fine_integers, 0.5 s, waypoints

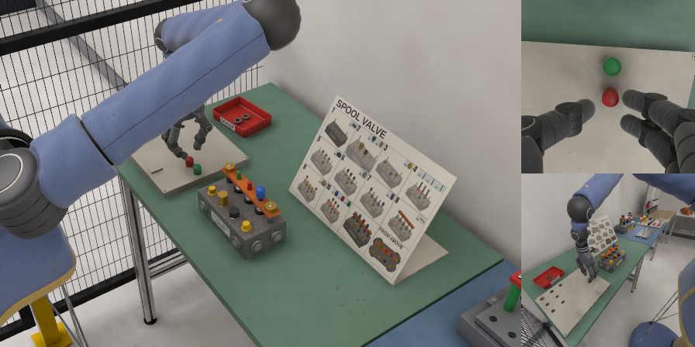R 635 62 64, 1 0 -100, -99 12 -1, 28, tips 0 -26 176, 15 24 178, -15 25 178. Base. Camera -191 -1191 1174, 51 59 -63, 75 -66 0
63486,6249,6416,-20790,23485,-45,2811,0,-2588,17647,1517,2437,17795,-1517,2508,17799,0,0,0

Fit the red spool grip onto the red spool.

63529,6170,2373,-20790,23480,-39,2821,0,-2549,17655,1517,2410,17805,-1517,2519,17793,3,0,-5
